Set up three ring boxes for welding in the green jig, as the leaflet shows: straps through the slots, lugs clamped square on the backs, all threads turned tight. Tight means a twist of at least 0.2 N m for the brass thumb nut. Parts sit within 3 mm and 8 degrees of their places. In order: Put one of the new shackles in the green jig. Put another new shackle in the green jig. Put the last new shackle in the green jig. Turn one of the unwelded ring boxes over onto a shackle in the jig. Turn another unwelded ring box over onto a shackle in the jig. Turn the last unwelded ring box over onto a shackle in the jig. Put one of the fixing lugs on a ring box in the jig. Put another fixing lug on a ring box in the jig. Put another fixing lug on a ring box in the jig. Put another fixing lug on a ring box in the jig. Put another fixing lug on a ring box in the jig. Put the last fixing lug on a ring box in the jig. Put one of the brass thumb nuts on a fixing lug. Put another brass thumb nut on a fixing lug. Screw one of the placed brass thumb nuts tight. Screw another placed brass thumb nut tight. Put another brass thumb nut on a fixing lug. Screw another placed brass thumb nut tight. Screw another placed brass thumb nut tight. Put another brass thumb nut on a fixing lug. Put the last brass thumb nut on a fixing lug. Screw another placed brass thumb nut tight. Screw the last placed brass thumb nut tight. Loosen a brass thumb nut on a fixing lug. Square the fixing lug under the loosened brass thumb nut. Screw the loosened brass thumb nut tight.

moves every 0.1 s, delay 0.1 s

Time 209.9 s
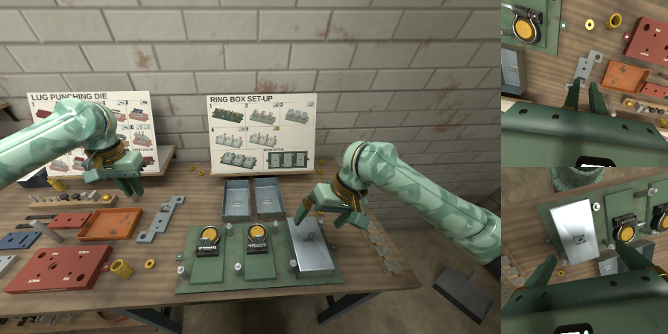C541 R548603313474597498403474495110e616575276 L423591328500600500400500494018e380551272

R504481504499500523500 L525508511
R504481504499500523500 L537512517500500499500
R504480505499500523500e505510480 L545514520500500498500
R505480505498501523500e502511483 L547515521501500498500
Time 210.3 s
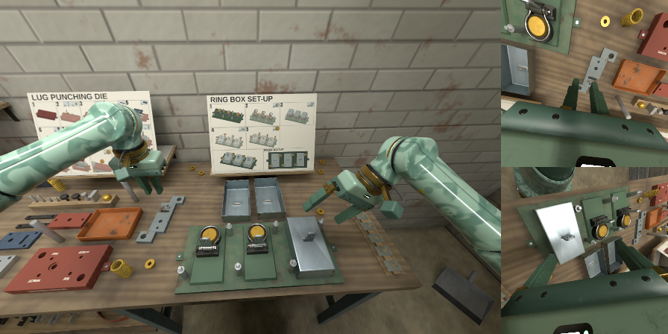C541 R550594314443582496418443495110e622578266 L435595334502600499400502494021e386553279

R505479504498500522500e501511485 L548516522501500498500
R505479503499500522500 L548516522501500498500
R505479504499500523500 L549516522501500498500
R505478504498500523500 L549516522
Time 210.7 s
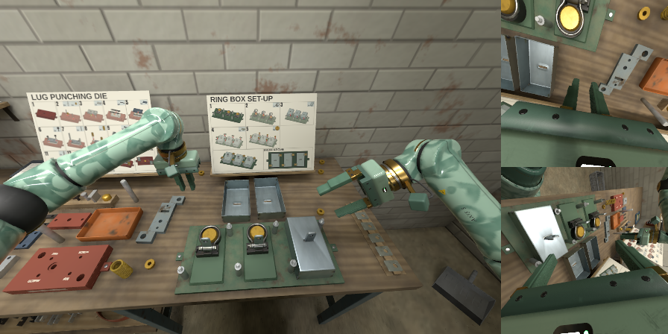C541 R552585316419559495441419497110e622582259 L456602343505600499400505494021e402558290

R505478504498500523500e492513493 L545519520501500498500e544514515
R506478503499500522500e490515494 L537526516e539519508
R506478503499500522500 L527531511502500499500
R506478504499500522500 L514529506
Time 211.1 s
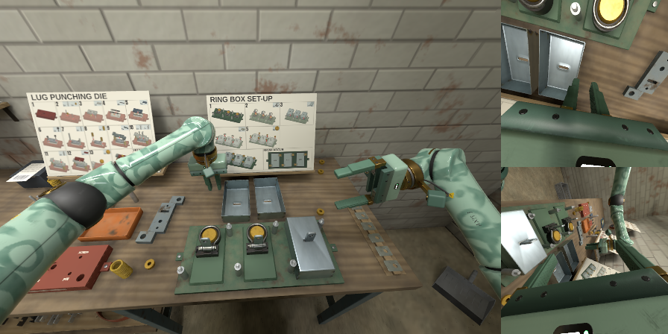C541 R555575318404528494472404498110e619587256 L474612351507600499400507494021e421563297

R506480503499500520500e485516500 L504522501
R505483502499500515500e465529508 L500511499
R503490502499500510500e447535515 L499503500
Re462522512
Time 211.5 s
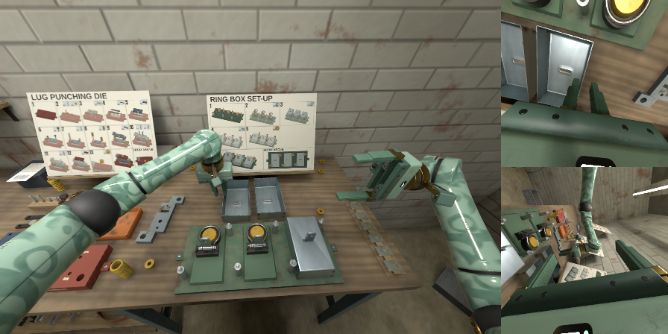C541 R557567319400502494498400499110e611596257 L476619352507600500400507494021e426568297

hold
hold
R500500499500500500500
L500503501
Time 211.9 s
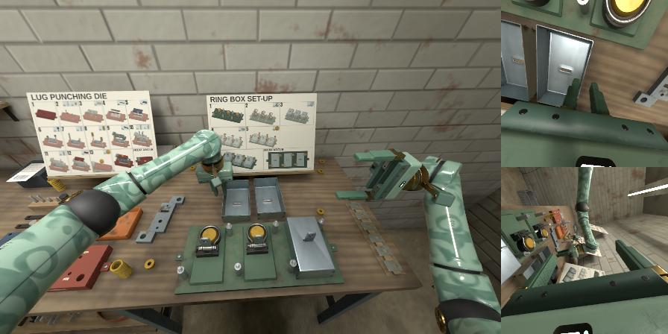C541 R557567320400500494500400500110e601601260 L476619352507600501400507494021e426568297

L502512507500502500500
L504518510
L504521507500502500500
L502521503
